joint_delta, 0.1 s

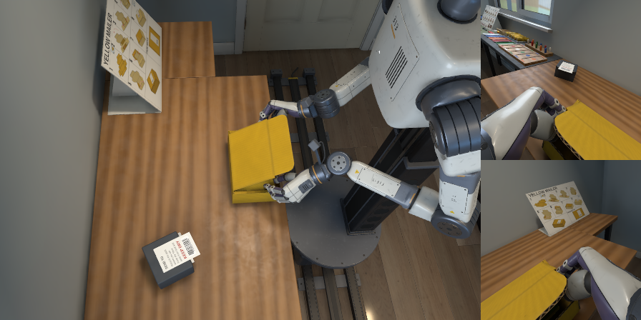R joints -28 12 -31 111 -60 -47 134, 375 -110 110, 62 42 -66, 56 -83 1, 3, tips 15 36 125, 21 57 128, 4 52 125, -12 51 121, -28 48 110. L joints -25 14 -36 111 -60 -52 136, 375 101 111, 62 -41 -66, -55 -83 0, 3, tips 15 -36 125, 23 -57 127, 4 -49 124, -12 -52 121, -28 -49 109. Torso joints 880. Camera 568 620 1256, -8 -47 -88, -100 8 5

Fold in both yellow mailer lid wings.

R505502497498513504490497t499512496i499482494m500498499r500499499l500500500 L504501497498511504491497t501489496i498516494m500502499r500500500l500500500
